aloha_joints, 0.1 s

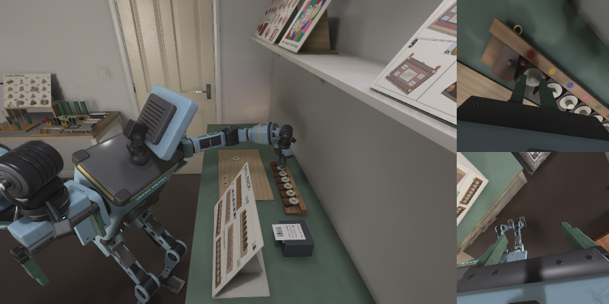R joints 33 136 30 91 140 -109 23, 376 -381 385, 0 0 -100, 0 -100 0, 110. L joints 120 62 -72 52 -101 102 43, 548 620 65, -2 0 -100, 81 -59 -1, 26. Torso joints 309. Base. Camera 794 -488 793, -41 76 -51, 88 47 0
[2.094, 1.087, -1.255, 0.915, -1.757, 1.777, 0.744, 0.24, 0.574, 2.367, 0.525, 1.591, 2.438, -1.905, 0.404, 1.00, 0.309, 0.000, 0.000, 0.000]

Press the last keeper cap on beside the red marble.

[2.130, 1.121, -1.244, 0.967, -1.759, 1.832, 0.760, 0.24, 0.575, 2.367, 0.524, 1.592, 2.439, -1.905, 0.404, 1.00, 0.309, 0.000, 0.000, 0.000]
